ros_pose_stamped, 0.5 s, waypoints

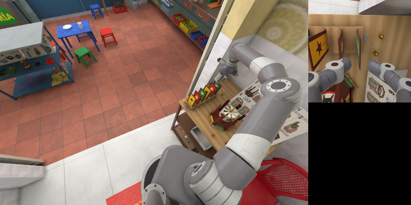R 821 -25 201, 9 -5 -99, 78 -61 10, 28, tips 0 -27 175, 30 125 157, 0 25 178, -30 124 157. Base. Camera 24 185 925, 47 22 -86, 41 -91 -1
pose: {position: {x: 0.8215, y: -0.0253, z: 0.2006}, orientation: {x: 0.898, y: 0.437, z: 0.029, w: 0.044}}
gripper: {position: 0.0283}
thumb: {thumb_x: 0.0000, thumb_y: -0.0266, thumb_z: 0.1755}
index: {index_x: 0.0303, index_y: 0.1248, index_z: 0.1568}
middle: {middle_x: 0.0000, middle_y: 0.0249, middle_z: 0.1782}
ring: {ring_x: -0.0303, ring_y: 0.1243, ring_z: 0.1573}
base: {forward: 0.0000, left: 0.0000, turn_left: 0.000}

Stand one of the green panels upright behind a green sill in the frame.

pose: {position: {x: 0.8260, y: -0.0235, z: 0.1785}, orientation: {x: 0.890, y: 0.453, z: 0.020, w: 0.043}}
gripper: {position: 0.0287}
thumb: {thumb_x: 0.0000, thumb_y: -0.0268, thumb_z: 0.1754}
index: {index_x: 0.0303, index_y: 0.1246, index_z: 0.1570}
middle: {middle_x: 0.0000, middle_y: 0.0250, middle_z: 0.1781}
ring: {ring_x: -0.0303, ring_y: 0.1244, ring_z: 0.1571}
base: {forward: 0.0003, left: 0.0000, turn_left: 0.000}
